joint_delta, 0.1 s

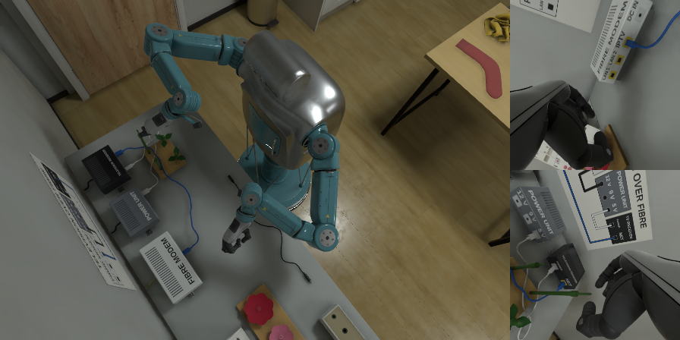R joints 122 32 -89 115 65 -111 62, 514 -186 1076, 4 -50 -87, 100 2 3, 16, tips 18 25 107, 17 69 108, 7 43 74. L joints 68 52 -51 129 28 -112 40, 503 318 947, 2 50 -87, -100 -4 -4, 16, tips 17 -25 106, 17 -69 108, 6 -44 75. Torso joints 227. Base. Camera 644 472 2182, -27 -27 -93, -79 61 6

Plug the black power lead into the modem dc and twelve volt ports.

R500499500500500499500500t500500500i500500500m500500500 L499501501501500501500500t500500500i500500500m500500500 B468544500
